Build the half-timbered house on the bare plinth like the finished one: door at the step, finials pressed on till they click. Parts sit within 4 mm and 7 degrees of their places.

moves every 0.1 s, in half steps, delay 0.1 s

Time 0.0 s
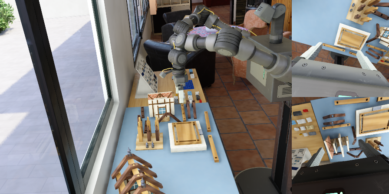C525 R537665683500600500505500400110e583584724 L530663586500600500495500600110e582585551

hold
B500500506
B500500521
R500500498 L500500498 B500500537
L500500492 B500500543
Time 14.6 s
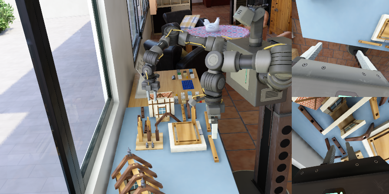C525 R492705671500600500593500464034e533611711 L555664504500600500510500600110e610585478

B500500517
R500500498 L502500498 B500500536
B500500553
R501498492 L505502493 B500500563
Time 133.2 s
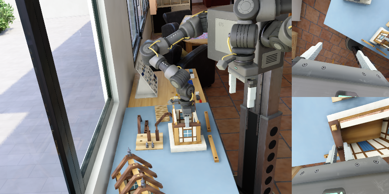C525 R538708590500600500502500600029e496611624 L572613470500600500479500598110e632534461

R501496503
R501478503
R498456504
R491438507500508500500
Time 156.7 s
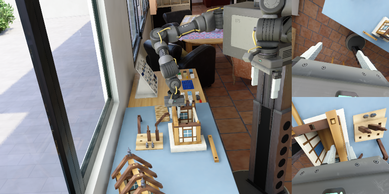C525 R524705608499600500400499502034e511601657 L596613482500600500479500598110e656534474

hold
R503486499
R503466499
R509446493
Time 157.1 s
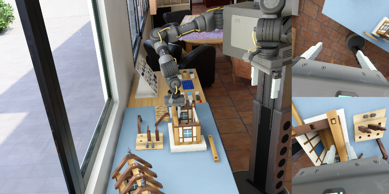C525 R524703608499600500400499502034e511600657 L596613482500600500479500598110e656534474

R524438484
R546448467
R568470450
R586490439501500498500
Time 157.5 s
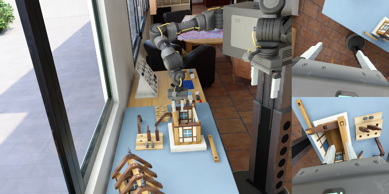C525 R531692604499600500400499502034e511593654 L596613482500600500479500598110e656534474

R592498435501502498500
R592504435
R590510436
R586528440
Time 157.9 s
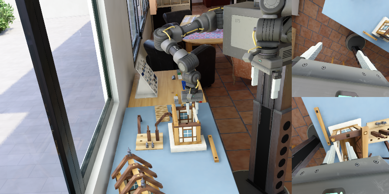C525 R549692590500600500400500503034e516596637 L596613482500600500479500598110e656534474

R576552447500502500500
R564574455
R552590463
R541592469
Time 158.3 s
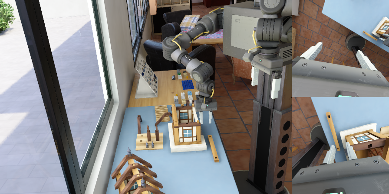C525 R564704580500600501400500504034e526606621 L596613482500600500479500598110e656534474

R533584477
R527568481
R521550485
R513532490
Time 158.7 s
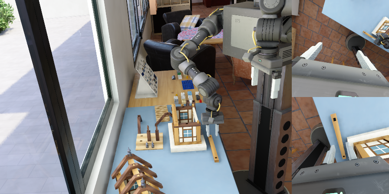C525 R571720575500600501400500504034e536619615 L596613482500600500479500598110e656534474

R506514496
R503504499
hold
hold
hold
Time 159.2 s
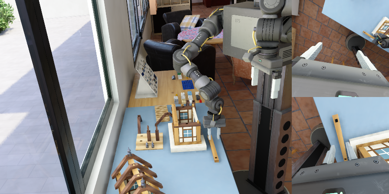C525 R572723574500600500400500504034e538622614 L596613482500600500479500598110e656534474

R500516500498502499500
R499536502
R499558502
R500568500
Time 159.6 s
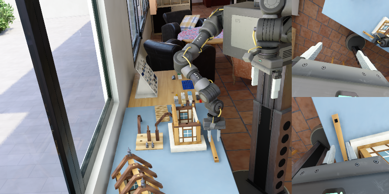C525 R572728574500600500400500505034e539624615 L596613482500600500479500598110e656534474

R500576500e533554509
R502572501e534554512
R501550503
R500526500
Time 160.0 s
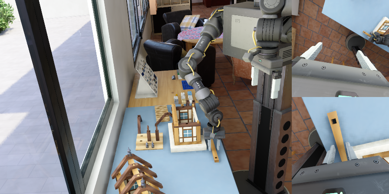C525 R572742574500600500400500505034e546635616 L596613482500600500479500598110e656534474

R497510501
hold
R500500500
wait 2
R500500500500500500466
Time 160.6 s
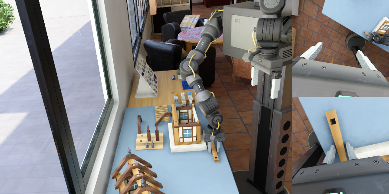C525 R572744574500600500400500505034e547637617 L596613482500600500479500598110e656534474

hold
hold
hold
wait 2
R500492500
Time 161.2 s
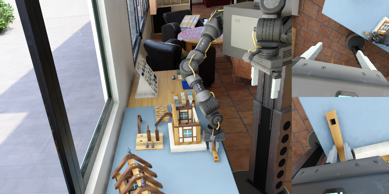C525 R572744574500600500400500505021e548637617 L596613482500600500479500598110e656534474

R500478500
R500460500
R499446502
R499430502
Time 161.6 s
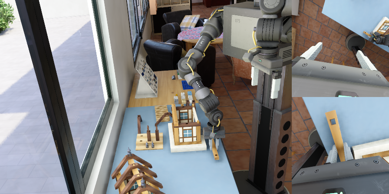C525 R572739574500600499400500505021e545634617 L596613482500600500479500598110e656534474

R499410502500500500500
R496396509
R490392520
R482396534
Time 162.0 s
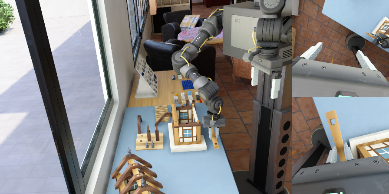C525 R572720575500600499400500505021e538625617 L596613482500600500479500598110e656534474

R474402548502498501500e447414519
R468408560e445408527
R466414566503498499500e447402534
R463428573501498498500e450410548
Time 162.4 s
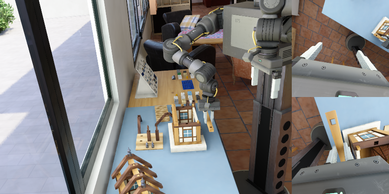C525 R566701585499600499400499504021e527609622 L596613482500600500479500598110e656534474

R456444584
R456470586503498499500
R462500575503498499500
R470520557
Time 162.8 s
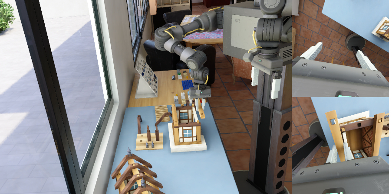C525 R558691601500600499400500503021e517595635 L596613482500600500479500598110e656534473

R481532535500498500500
R491528516
R498516506
R500504500
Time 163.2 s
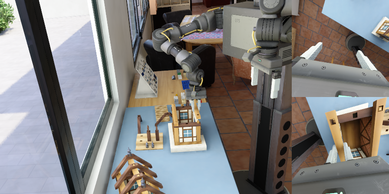C525 R554697608500600499400500501021e514599644 L596613482500600500479500598110e656534474

hold
hold
hold
R501502498
R501506498
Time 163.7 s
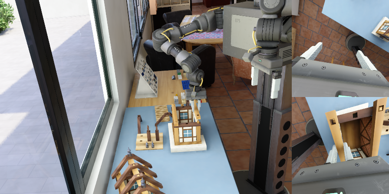C525 R554697608500600499400500501021e514599644 L596613482500600500479500598110e656534474

R501508498
R500508500
R500510500
R499512502
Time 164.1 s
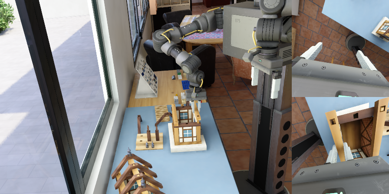C525 R554698607500600499400500501021e514601644 L596613482500600500479500598110e656534474

R499514502
R500512500
R500512500
R500510500
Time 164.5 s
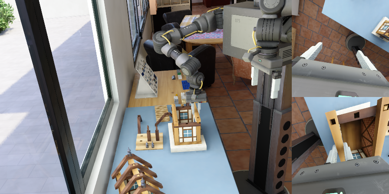C525 R554701608500600499400500501021e515603644 L596613482500600500479500598110e656534474

R502512501
R502514501
R500512500
R500506500
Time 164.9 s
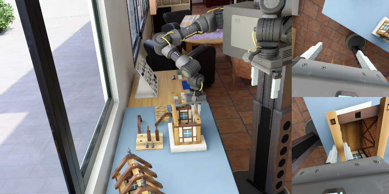C525 R554704608500600499400500502021e515605645 L596613482500600500479500598110e656534474

hold
hold
R500500500500500500513
hold
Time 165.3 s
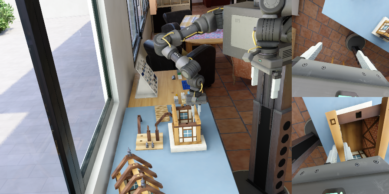C525 R554704607500600499400500501021e515606645 L596613482500600500479500598110e656534474

hold
hold
R500496500
R499478502
R496456500
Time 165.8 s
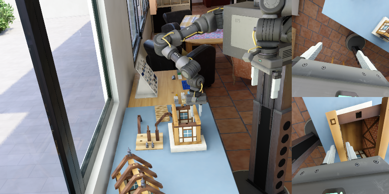C525 R554704607500600500400500501034e515605645 L596613482500600500479500598110e656534474

R478442500e487444505
R457440499
R426458500500502500500
R402480500
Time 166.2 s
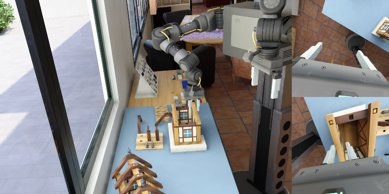C525 R550694607500600499400500501034e513596646 L596613482500600500479500598110e656534474

R387496501500502500500
R385500500500502500500
R385508500500502500500
R390518499500502500500e498496516
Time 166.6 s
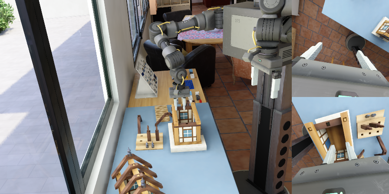C525 R529692607500600500400500503034e510591656 L595613482500600500479500598110e656534474

R399540499500502500500
R408560498
R422570500499502502500
R435566501499502502500
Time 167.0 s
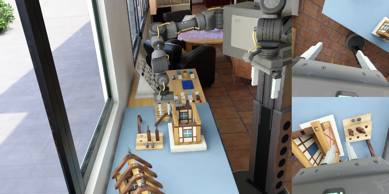C525 R508699607501600500400501504034e510594657 L596613482500600500479500598110e656534474

R455552499
R472538499
R486520498
R494508500
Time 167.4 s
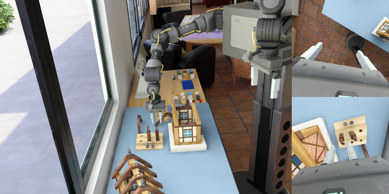C525 R497710607501600500400501505034e512602652 L595613482500600500479500598110e656534474

hold
hold
hold
R500514500502502501500
R500530500
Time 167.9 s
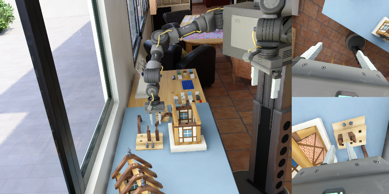C525 R496711607500600500400500505034e513602652 L596613482500600500479500598110e656534474

R502548501
R502558501
R501566503
R499562502
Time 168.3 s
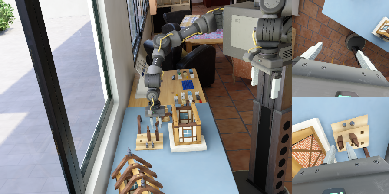C525 R496720607500600501400500506034e515609649 L596613482500600500479500598110e656534474

R500544500
R500524500
hold
R500502500
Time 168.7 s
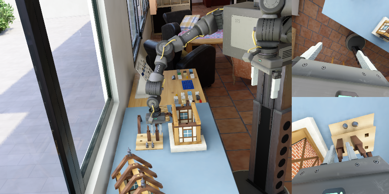C525 R496729607500600500400500506034e518617645 L596613482500600500479500598110e656534474

hold
hold
R500500500500500500466
hold
hold
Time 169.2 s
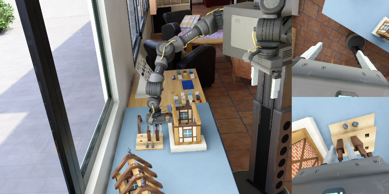C525 R496729607500600500400500506028e519617645 L596613482500600500479500598110e656534474

hold
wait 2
R499492502
R499478502
R500460500
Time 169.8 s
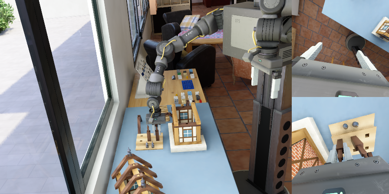C525 R496729607500600500400500506019e518617645 L596613482500600500479500598110e656534474

R502446501
R507430505
R516410513
R528400520
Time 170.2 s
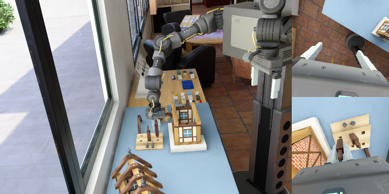C525 R496719607499600500400499506019e514608650 L596613482500600500479500598110e656534474

R542402530
R549406538501498498500e482426558
R553406539
R553408539501498498500
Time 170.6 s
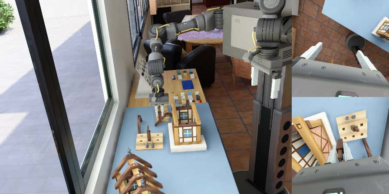C525 R504699613499600500400499505019e509593662 L596613482500600500479500598110e656534474

R555410540
R560418544
R568434550501498498500
R576464558
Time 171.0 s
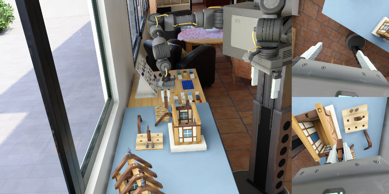C525 R515681621499600500400499504019e508581673 L596613482500600501479500598110e656534474

R582498563503498499500
R581524560503498499500e502520522
R571538553e499532517
R555540540501498498500e501536513
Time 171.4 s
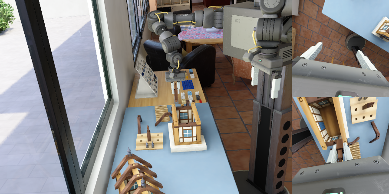C525 R531678633499600501400499503019e509580681 L596613482500600500479500598110e656534474

R540534528e501532507
R524520516
R511510509
hold
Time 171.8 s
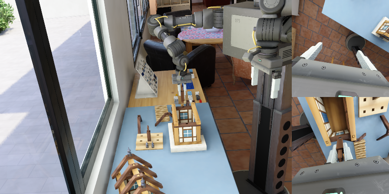C525 R539685639500600501400500502019e509586683 L596613482500600500479500598110e656534474

hold
hold
R500500500
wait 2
R498502499
R496506498
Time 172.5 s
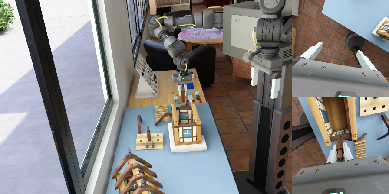C525 R540685640500600501400500502019e509587683 L596613482500600500479500598110e656534474

R498508499
R500510500
R500512500
R500516500
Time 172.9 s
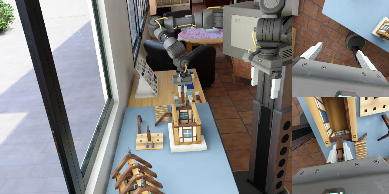C525 R539687640500600501400500502019e509588683 L596613482500600500479500598110e656534474

R500518500
R500518500
R500514500
R500514500
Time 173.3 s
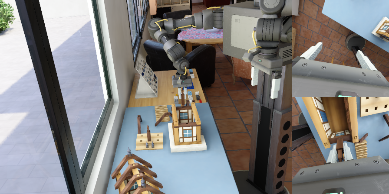C525 R539691640500600501400500502019e510591683 L596613482500600500479500598110e656534474

R500512500
R500510500
R500512500
R500514500
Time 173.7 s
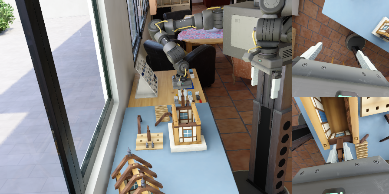C525 R539693640500600501400500502019e510593683 L596613482500600500479500598110e656534474

R502512501
hold
R500502500
hold
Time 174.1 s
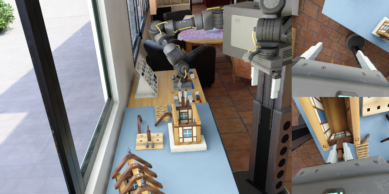C525 R539695640500600501400500502019e510595683 L596613482500600500479500598110e656534474

R500500500
hold
hold
R500500500498500499515
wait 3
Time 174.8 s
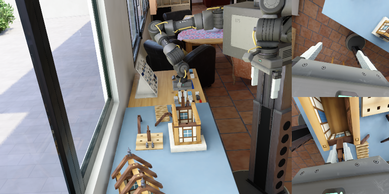C525 R539695640500600500400500502022e510595684 L596613482500600500479500598110e656534474

hold
hold
R500488500
R500466500
R500436500
